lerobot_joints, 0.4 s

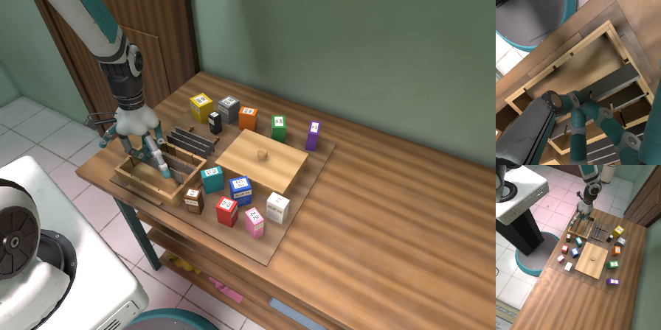R joints -41 34 118 1 36 28, 374 276 99, -12 -8 -99, 97 19 -13, 1, tips 0 -5 147, 112 -36 129, 6 8 144, -6 8 144, -112 -36 129. Torso joints 752. Base. Camera 149 -304 685, 48 46 -75, 68 -73 -1
{"j1.pos": -40.7, "j2.pos": 34.2, "j3.pos": 118.3, "j4.pos": 1.5, "j5.pos": 35.7, "j6.pos": 28.0, "grip.pos": 1, "thumb_x.pos": 0.0, "thumb_y.pos": -5.4, "thumb_z.pos": 146.5, "index_x.pos": 111.8, "index_y.pos": -36.2, "index_z.pos": 129.3, "middle_x.pos": 6.1, "middle_y.pos": 8.3, "middle_z.pos": 144.0, "ring_x.pos": -5.9, "ring_y.pos": 8.4, "ring_z.pos": 143.9, "little_x.pos": -111.8, "little_y.pos": -36.2, "little_z.pos": 129.3, "t1.pos": 752.2, "forward.pos": 0.0, "left.pos": 0.0, "turn_left.pos": 0.0}

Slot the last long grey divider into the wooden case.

{"j1.pos": -41.1, "j2.pos": 34.5, "j3.pos": 118.5, "j4.pos": 1.2, "j5.pos": 35.3, "j6.pos": 28.6, "grip.pos": 0, "thumb_x.pos": 0.0, "thumb_y.pos": 7.1, "thumb_z.pos": 139.2, "index_x.pos": 111.5, "index_y.pos": -36.0, "index_z.pos": 129.6, "middle_x.pos": -0.6, "middle_y.pos": -0.7, "middle_z.pos": 137.1, "ring_x.pos": 0.7, "ring_y.pos": -0.6, "ring_z.pos": 137.2, "little_x.pos": -111.5, "little_y.pos": -36.0, "little_z.pos": 129.6, "t1.pos": 752.2, "forward.pos": 0.0, "left.pos": 0.0, "turn_left.pos": 0.0}
